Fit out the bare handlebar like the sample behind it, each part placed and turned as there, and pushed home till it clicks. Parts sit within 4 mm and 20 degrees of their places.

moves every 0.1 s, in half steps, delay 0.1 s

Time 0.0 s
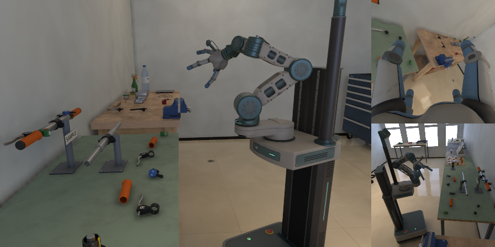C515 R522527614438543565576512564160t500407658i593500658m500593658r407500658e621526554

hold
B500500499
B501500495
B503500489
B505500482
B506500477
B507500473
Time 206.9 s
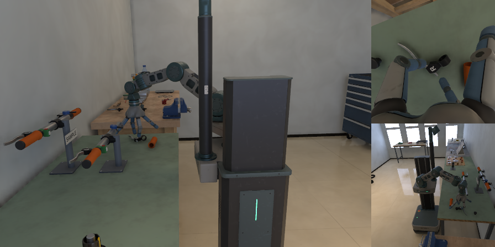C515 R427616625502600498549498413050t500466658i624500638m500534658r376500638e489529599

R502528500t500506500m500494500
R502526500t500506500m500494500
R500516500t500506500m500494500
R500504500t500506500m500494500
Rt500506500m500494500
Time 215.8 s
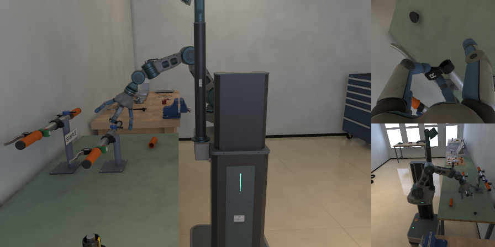C515 R402590604446584495515504401023t500479656i597500656m500522657r403500656e504510622

R500502462493504495500
R499504450495504486500
R497506450498504480500
R497506450502502478500
R497506452502500476500
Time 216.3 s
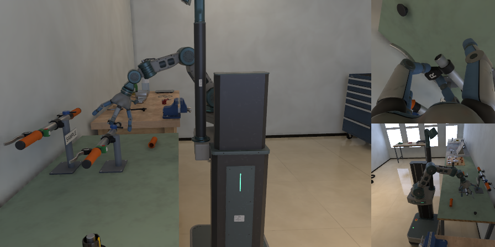C515 R402590595453588493512499401023t500479656i597500656m500522657r403500656e499511618

R497506452502500476500
R497508452502500476500
R499506450500500478500
R499506452500500478500
R500506458500500482500
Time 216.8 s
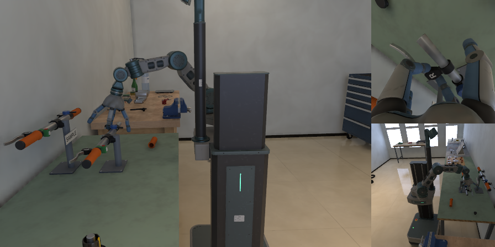C515 R402592582474596494512497401023t500479656i597500656m500522657r403500656e486516608

R500506460501500488500
R502502462499500494500
R503500466
R502500476
Rm500449446
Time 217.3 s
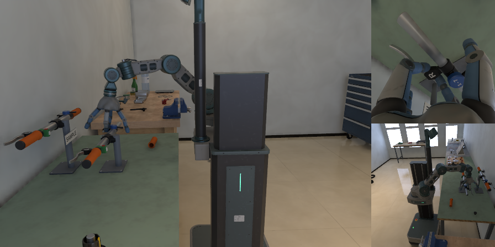C515 R402593573485599494511496401023t500477657i597500656m500519656r403500656e479520602

R502498484
R502498484
R502500480t500531482m500457463
R502500464t500511495m500483490
R501498446498498500500t500499500m500502500
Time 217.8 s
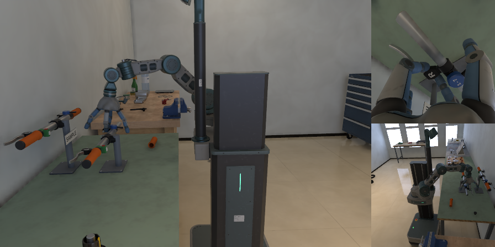C515 R402593573485599495511497401024t500475657i597500656m500518655r403500656e479520601

R500500436t500500499m500506501
R500506436498496498500t500504498m500512503
R498512442497496494500t500511496i506500497m500515503r488500494
R498516444497496490500t500519495i514500492m500511502r485500492
R497518450497496488500t500527494i518500489r482500489
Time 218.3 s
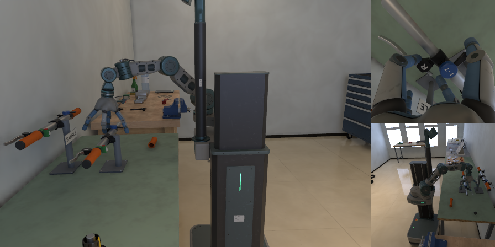C515 R402593566487599496509497400058t500447661i601500654m500524656r401500655e476522595

R498520458495494488500t500535493i521500485r486500490
R500522460495492490500t500541492i513500490m500502501r489500492
R500524462495492490500t500545489r492500494
R500524462493494491500t500549487r495500496
R502522460493492493500t500552485r497500497
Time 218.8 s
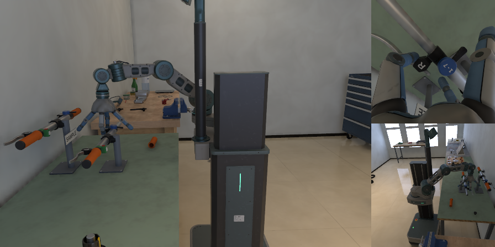C515 R401594565498600498508498400069t500443660i623500639m500532657r379500641e469526592

R504520459t500551484
R504518461t500549483
R503514476493492507500t500548482
R505510489493492509500
R505508485
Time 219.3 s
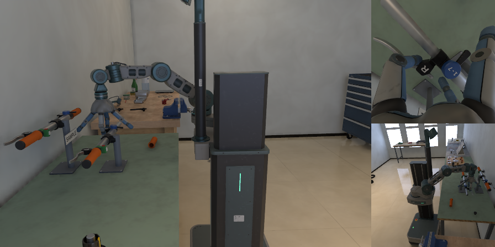C515 R401595567501600498508498400058t500455659i624500638m500532658r376500638e468528593

hold
Rt500532486
R504504463
R504502465496496504500t500515495m500495500
R505498467495496509500t500503500
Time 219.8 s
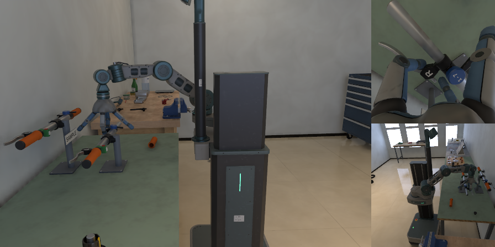C515 R401596570499600496509496400048t500465657i624500638m500532658r376500638e469527596

R506494475495492513500t500504499m500494498e523492510
R507492491495484515500t500522492i498500502m500477488r503500502
R508492503495478513500t500541481i495500504m500459471r505500505
R505490506497482508500t500550472i493500506m500453458r507500506
R504488498t500543474i493500506m500470472r507500505
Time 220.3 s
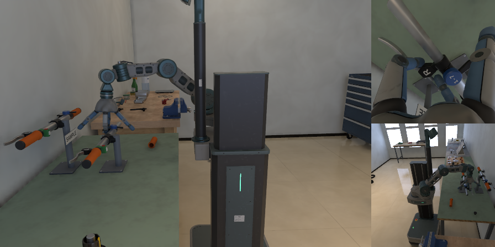C515 R402595570491599494518496402026t500463657i622500640m500508647r378500640e475524600

R502488498t500543474i493500505m500468471r507500505
R502488498498498502500i493500505r507500505
Rt500542475i493500505m500467470r507500505
Ri493500505m500467469r507500505
Ri493500505m500467468r507500504
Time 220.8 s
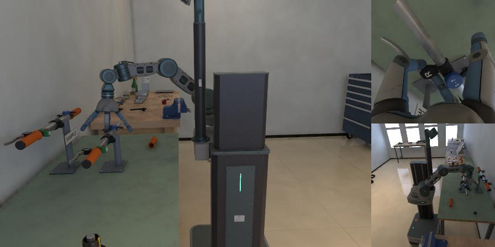C515 R402595571491599493521495402024t500466656i611500648m500509648r389500648e475524601

R503488494i495500503r507500504
Ri499500500r507500504
Ri501500499r507500504
Ri499500501m500466468
R504486498501498506500i496500502r503500501
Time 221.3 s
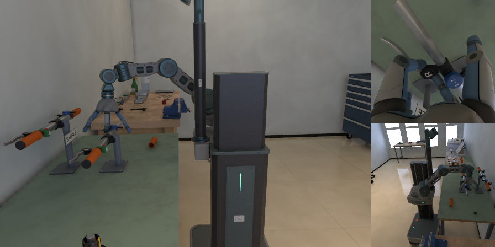C515 R402595571491599493520495402024t500466656i605500652m500509648r399500654e475524601

R504486502499498512500i497500501
R505482508500498518500t500541475i501500499r501500500
R505480512500498522500i498500501m500466467
R505480510500498518500i496500502m500465465
hold
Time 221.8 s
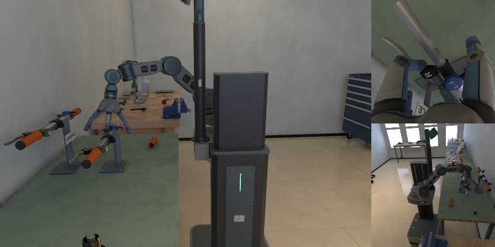C515 R402595571482598493521497402024t500467656i604500653m500510649r403500656e481521603

R503484506t500539475m500464466
Ri497500501
R503484506500498502500t500531483i498500501m500471476
R500488500501498490500t500511496i501500500m500489493
R497492492502498478500t500499500m500501500
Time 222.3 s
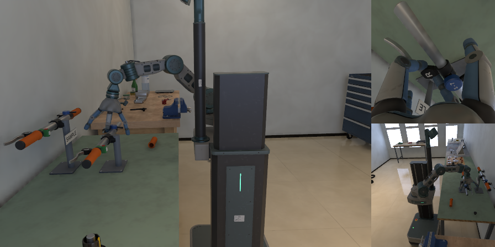C515 R402595572479597492521497402024t500469656i598500656m500512651r403500656e482520604

R499494492502498484500t500499500m500500499
R499496494
R500496496
hold
R500494498
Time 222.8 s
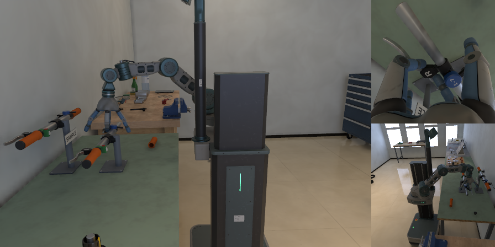C515 R402594571490599493521495402029t500465657i600500655m500513650r403500656e476523601

R502476504t500504499
R509456509t500505498
R523452512t500505498
R535462513t500502500i506500497m500507503r494500497
R545476510t500501501i512500493m500512505r484500491
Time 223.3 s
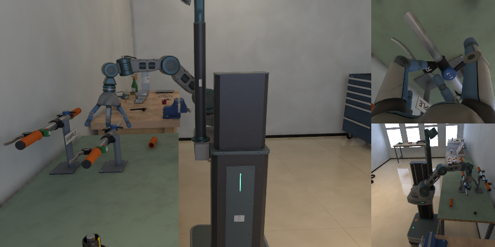C515 R405587572489599493522495402025t500469655i600500655m500513650r403500656e479520603

R547490505t500500502i512500492m500514506r482500489
R530496503i515500489m500511504r483500488
R510498501500500498500t500499501i512500491m500508503r488500491
Ri510500492r492500494
Ri506500495m500503501r495500496
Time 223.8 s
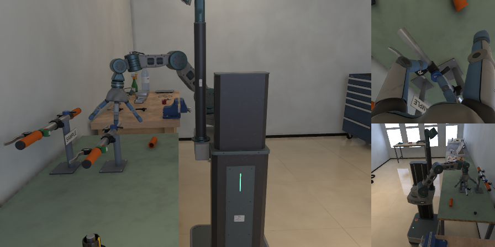C515 R413584573490599493522495402040t500469657i618500644m500528656r382500643e486515606

hold
Ri502500498r498500498
Rt500497501i499500500m500504501r501500500
Rt500482505i492500506m500519505r508500506
Rt500460505i482500513m500540505r519500513
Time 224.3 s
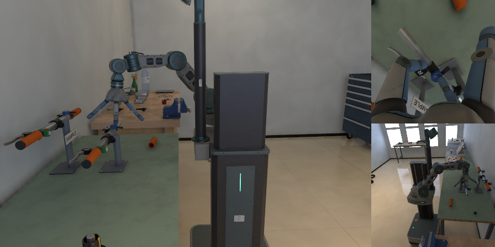C515 R413584573490599493522495402047t500467658i622500639m500533658r377500639e486516606

Rt500450500i475500516m500553500r525500516
Rt500457495i478500513m500545495r522500513
hold
Ri493500503
Rt500498499
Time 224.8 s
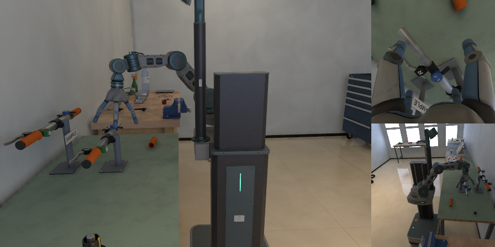C515 R413584573490599493522495402160t500407658i595500657m500591658r405500657e486516606

Rm500502500
R504498502500500502500t500512500i488500500m500488500r513500500
R511494507501498506500i488500500
R515490511501496510500t500511500i489500500m500489500r511500500
R517490512501496512500t500510499i489500499m500490499r511500499
R528496519504494518500t500511500i489500500m500489500r511500500
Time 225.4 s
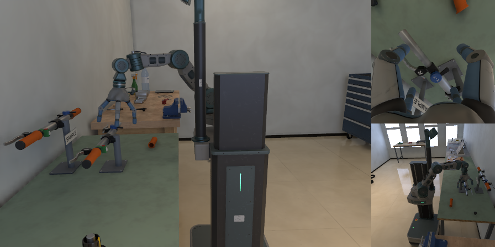C515 R415583575486599493523496403143t500419658i582500658m500581658r418500658e490514607

R548508535505490528500t500511500i489500500m500489500r511500500
R569518551508484537500t500511500i488500500m500488500r512500500
R580528560512478539500t500511500i489500500m500489500r512500500
R583540564515474531500t500511500i489500500m500489500r512500500
R585552568518472518500t500511500i489500500m500488500r512500500
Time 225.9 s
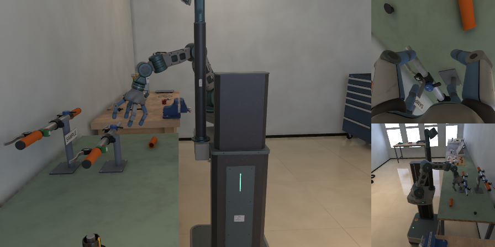C515 R428586585461592496534510406109t500437658i565500658m500565658r435500658e515505618

R585560570518470502500t500505500i488500500m500489500r511500500
R581564566517470484500t500505500i495500500m500495500r505500500
R568562558511474473500t500504500i495500500m500496500r504500500
R551556545507482469500t500510498i487500498m500487498r513500498
R533548533505488473500t500501500i498500500m500498500r502500500
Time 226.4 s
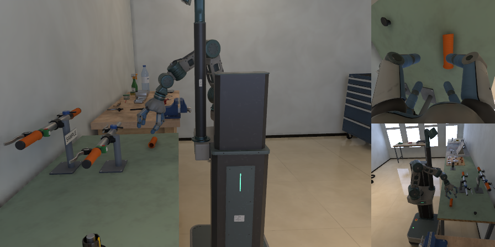C515 R449601602463593498558521421086t500448658i553500658m500553658r447500658e530502626

R518540520504490480500t500499500i501500500m500501500
R509528511501494486500
R505514506m500502500
R502502502500500498500
hold
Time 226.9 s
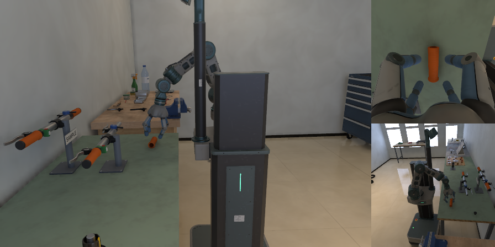C515 R455611607479598497566512426081t500450657i550500657m500550657r450500658e524504626

hold
hold
hold
R498500498
hold
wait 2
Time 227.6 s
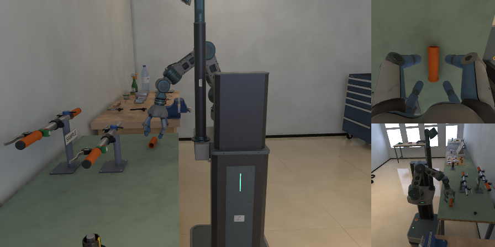C515 R455611607479598497567512426081t500450657i550500657m500550657r450500658e524504626

R498518500t500505500i495500500m500495500r505500500
R494534499
R492540499t500505500i495500500m500495500r505500500
R494536499t500505500i495500500m500495500r505500500
R494534499t500505500i495500500m500495500r505500500
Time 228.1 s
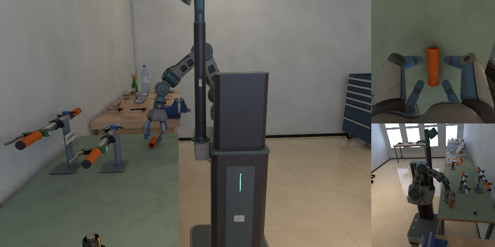C515 R454616607479598497567512426073t500454657i546500658m500546658r454500658e520506625

R494530499t500505500i495500500m500495500r506500500
R496518498t500505500i495500500m500495500r506500500
R500506500t500505500i495500500m500495500r505500500
Rt500505500m500495500r506500500
Rt500505500i496500501m500495500r505500500
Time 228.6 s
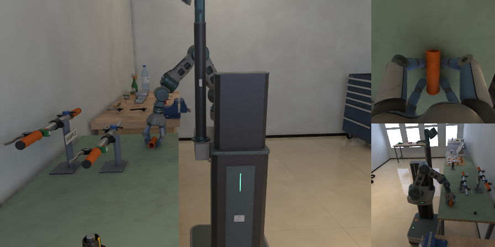C515 R453622607479598498566512426057t500462657i539500657m500539657r462500658e516508623

Rt500505500i496500501m500495500r505500500
Rt500505500m500495500r506500500
Rt500501500i499500500m500500499r501500500
Rt500515493i475500490m500475489r525500489
Rt500530483i454500472m500454471r545500470
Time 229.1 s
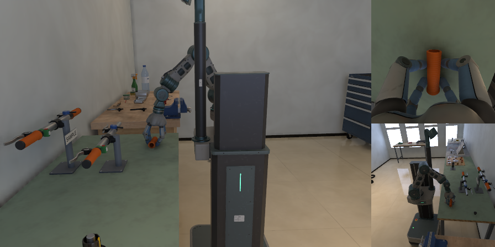C515 R453622607480598498566512426048t500468658i537500658m500535658r467500658e516508623

Rt500540473i444500455m500443453r556500452
Rt500537475i445500456m500444454r554500455
Rt500536477r552500456
R500496500i446500457m500445455
R498480500
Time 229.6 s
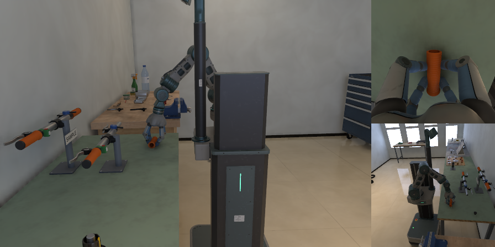C515 R453622607479598498567512426040t500472655i532500656m500531656r472500656e515508623

R496460502502500504500
R491452507505500514500
R481452514508500523500
R470454523511500531500
R459458530514500537500
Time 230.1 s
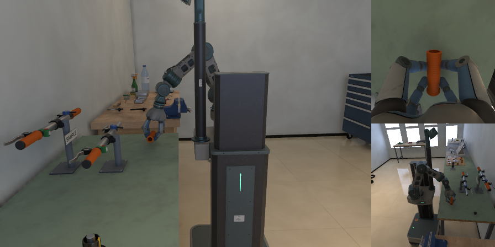C515 R450613608470595501565521427040t500472655i532500656m500531656r472500656e522505625

R449462537514498539500
R442464542512496537500
R429464549507496533500
R415462555501494528500e486514517
R407464553493492515500e473516527
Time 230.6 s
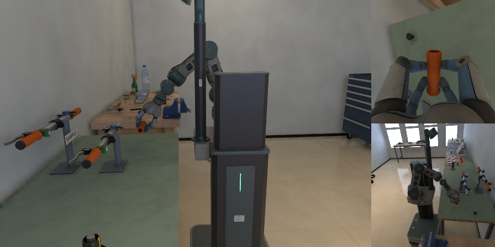C515 R435602619441580509555548432040t500472655i532500656m500531656r472500656e527504626

R408468549488492501500e455518531
R422480528487492495500e448516523
R442492506489494493500e457520514
R472498497494496497500t500535478i446501456m501445454r552501457e477510506
R492500499e492506503
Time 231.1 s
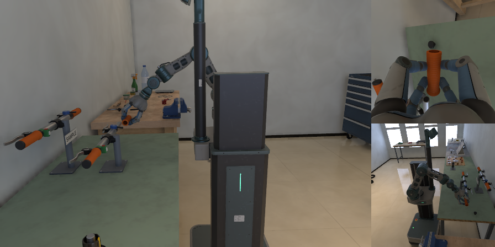C515 R413596628439579499559544432040t500472655i532500656m500531656r472500656e516509632

hold
hold
R494496480
R488492463
R487492453i446501456m501445454r552501457
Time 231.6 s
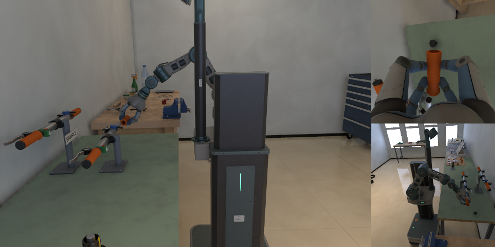C515 R412596627439579497559543432040t500472655i532500656m500531656r472500656e515509632

R490492459t500535479i446501456m501445454r552501457
R493494467i446501456m501445454r552501457
R497498474i446501456m501445454r552501457
R502500480i446502456m501445454r552502457
R503500486i446502456m501445454r552502457
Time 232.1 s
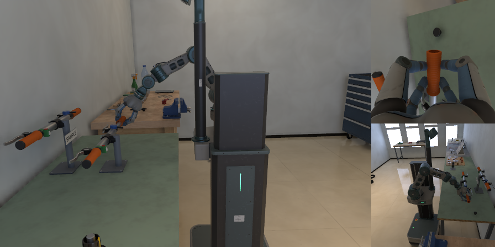C515 R409594617439579497559543432040t500472655i532500656m500531656r472500656e512509628

Ri446502456m501445454r552502457
R500500498i446502456m501445454r552502457
Rt500534479i446502456m501445454r552502457
Ri446502455m501445453r552502457
R500498496i446502455m501445453r552502457
R502498476i446502455m501445453r552502457
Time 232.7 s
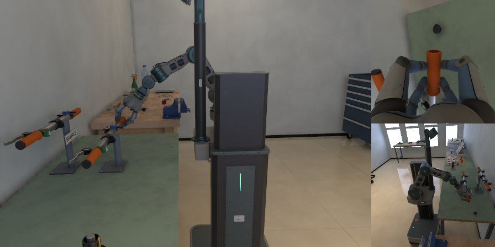C515 R409594615439579497559543432040t500472655i532500656m500531656r472500656e512509627

R501500452500500498500i446502455m501445453r552502457
R501500434i446502455m501445453r552502457
R503500429i446502455m501445453r552502457
R503498427i446502455m501445453r552502457
R503500431i446502455m501445453r552502457
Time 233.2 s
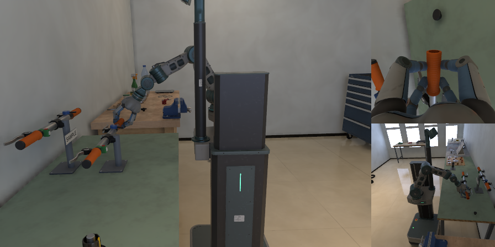C515 R410594602440580497559543432040t500472655i532500656m500531656r472500656e511509621

R502500441t500534480i446502455m501445453r552502457
R503500453i446502455m501445453r552502457
R502500460i446502455m501445453r552502458
R502500460i446502455m501445453r552502458
R503500445i445502454m501445453r551502458
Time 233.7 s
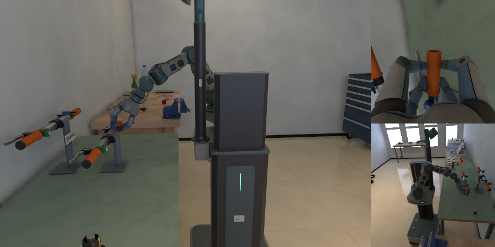C515 R410594589440580498559543431040t500472655i532500656m500531656r472500656e508509615

R502498438t500536476i446500457m500445455r552500456
R501498436
R502498439
R502498458496492502500
R500498478
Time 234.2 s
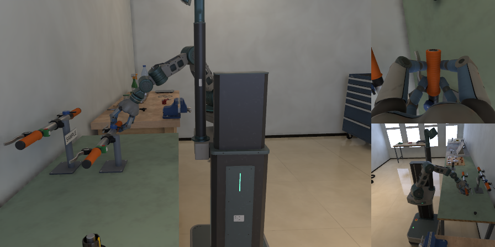C515 R410594589440580501557544430040t500471655i531500656m500531656r472500656e507510613

R501498486
R499498492
R499498492
R499498490
R499500490
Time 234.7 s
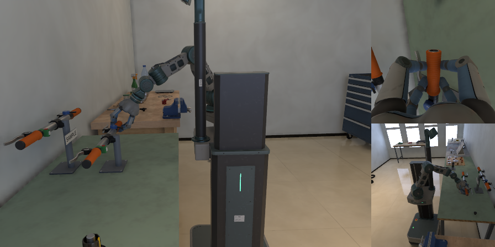C515 R410594589440580498559543431040t500472655i531500656m500531656r472500656e508509615

R499498492
R499498494t500535478i449500460m500447458r551500459
R500500498t500530482i454500468m500452466r546500467
R500500504t500526487i460500476m500458474r540500475
R501500506500498500500t500521490i467500482m500465481r533500481
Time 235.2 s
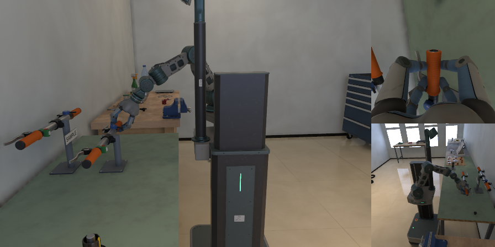C515 R410594589440580498559543431040t500472655i531500656m500531656r471500656e508509615

R501500510t500515494i475500488m500473487r526500487
Rt500511496i482500493m500480492r519500492
Rt500509497i485500494m500482493r516500493
Rt500508497i487500495m500484494r515500494
Rt500507498i488500496m500485495r514500495
R499500508t500505498i491500497m500489496r510500496
R500500504t500502499i497500499m500496499r504500499
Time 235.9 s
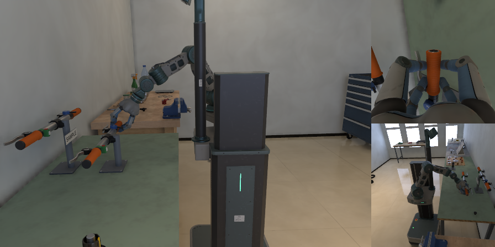C515 R410594589440580497559542431043t500470656i532500656m500532657r470500657e509509615

R500500500500500500500t500499500i501500500m500501500r499500500
Rt500497500i503500500m500503500r497500500
R500500498t500495500i505500500m500505500r495500500
Rt500488501i512500501m500511500r487500500
Rt500487501i513500501m500512500r485500500
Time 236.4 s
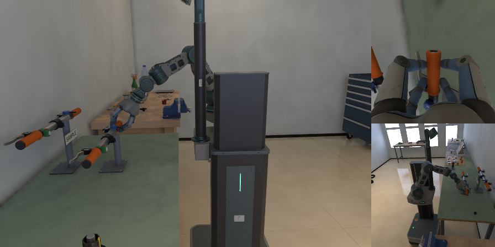C515 R410594589440580498559542431050t500467656i536500656m500536657r467500657e509509615

Rt500492501i507500501m500507500r491500500
R502496502i501500500m500502499r497500500
R512484501m500499500r501500500
R524470502
R528462503
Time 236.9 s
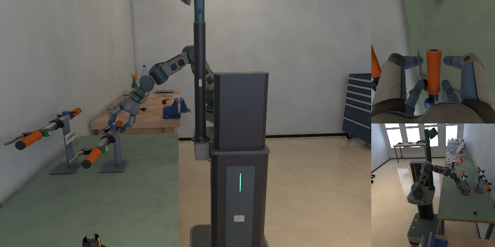C515 R411593589440580497559542431071t500455657i545500657m500545657r455500657e510509616

R526466501
R516480500
R506492499
hold
hold
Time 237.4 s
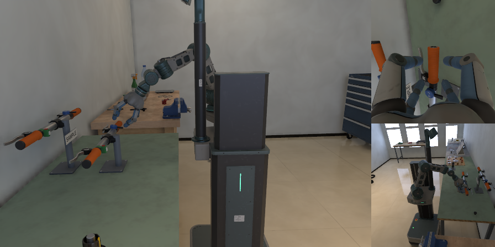C515 R417586589440580497559542431070t500455657i545500657m500545658r455500657e516506618

Rt500498501i503500501m500502501r497500501
Rt500488503i516500502m500512503r484500503
Rt500471504i545500501m500530504r455500501
Rt500464501i561500490m500541500r439500490
Rt500467497i556500482m500537497r444500482
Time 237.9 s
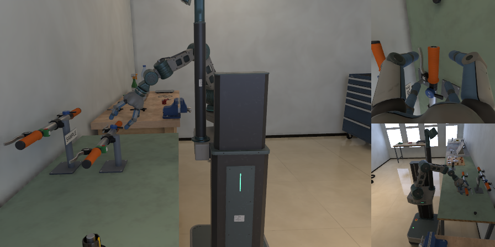C515 R416586589440580497559542431110t500434662i573500661m500564662r427500661e516506618

Rt500479496
Ri517500489m500510497r482500489
Ri508500494r492500494
Ri505500496r493500494
R502498504t500510500i505500496m500490500
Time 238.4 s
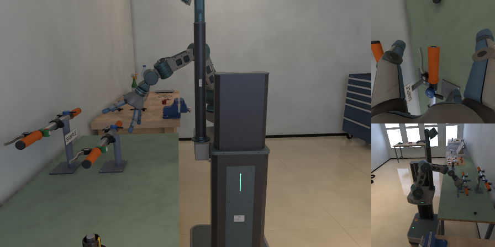C515 R416586589440580497559542431160t500407658i619500642m500593658r380500642e516506618

R509496507500502502500t500512500i504500497m500488500
R513494511498504502500t500511500m500489500
R513494511498506502500t500510499m500490499
R513494513500506502500t500511500m500490500
R513494513500504502500t500511500m500489500
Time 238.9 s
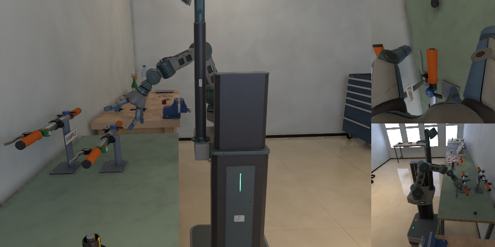C515 R419585591438579499556543429135t500423658i624500638m500578658r376500638e518505619

R511500529496508504500t500512500m500489500
R503512568493520507500t500511500m500489500
R489528596491530507500t500511500m500489500
R472538607484534502500t500512500m500489500
R460546602479536492500t500512500m500489500
